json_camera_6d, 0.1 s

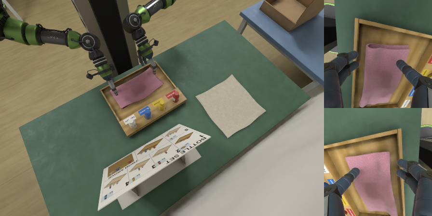R -253 -111 882, 9 52 85, -46 -73 50, 76, tips 0 -47 146, 12 47 146, -12 45 147. L -71 -223 931, 9 52 85, 63 63 -46, 77, tips 0 47 145, 12 -48 147, -12 -46 147. Base. Camera 844, 1 -39 -92
{"right": {"position": [-0.253, -0.111, 0.882], "rotation": [-0.885, 0.432, -0.173, -0.457, -0.735, 0.501], "gripper": 0.076, "thumb": [0.000, -0.047, 0.146], "index": [0.012, 0.047, 0.146], "middle": [-0.012, 0.045, 0.147]}, "left": {"position": [-0.071, -0.223, 0.931], "rotation": [0.775, -0.573, 0.267, 0.626, 0.632, -0.457], "gripper": 0.077, "thumb": [0.000, 0.047, 0.145], "index": [0.012, -0.048, 0.147], "middle": [-0.012, -0.046, 0.147]}, "base": [0.000, 0.000, 0.000]}

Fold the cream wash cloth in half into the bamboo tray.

{"right": {"position": [-0.224, -0.096, 0.841], "rotation": [-0.881, 0.438, -0.178, -0.467, -0.747, 0.473], "gripper": 0.076, "thumb": [0.000, -0.047, 0.146], "index": [0.012, 0.046, 0.146], "middle": [-0.012, 0.045, 0.147]}, "left": {"position": [-0.042, -0.208, 0.889], "rotation": [0.780, -0.569, 0.261, 0.621, 0.653, -0.432], "gripper": 0.077, "thumb": [0.000, 0.047, 0.145], "index": [0.012, -0.046, 0.147], "middle": [-0.012, -0.046, 0.147]}, "base": [0.000, 0.000, 0.000]}
